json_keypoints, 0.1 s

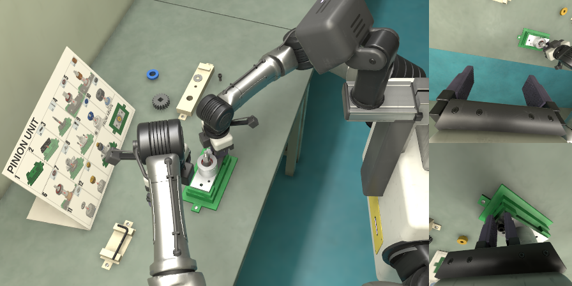R 432 -291 70, 0 0 -100, -47 88 0, 17. L 492 6 399, 4 -8 -100, -29 -96 6, 94. Base. Camera 320 497 1285, 9 -55 -83, -100 -6 -6
{"right": {"points": [432.0, -291.2, 190.2, 440.8, -307.8, 70.3, 423.2, -274.8, 70.2]}, "left": {"points": [486.5, 15.5, 518.3, 475.2, -48.1, 402.2, 507.9, 60.9, 395.3]}, "base": [0.0, 0.0, 0.000]}

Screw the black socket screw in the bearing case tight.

{"right": {"points": [437.4, -297.1, 190.2, 457.0, -309.7, 70.3, 417.8, -284.8, 70.2]}, "left": {"points": [486.6, 15.3, 518.4, 475.3, -48.3, 402.3, 508.0, 60.7, 395.3]}, "base": [0.0, -0.1, 0.000]}
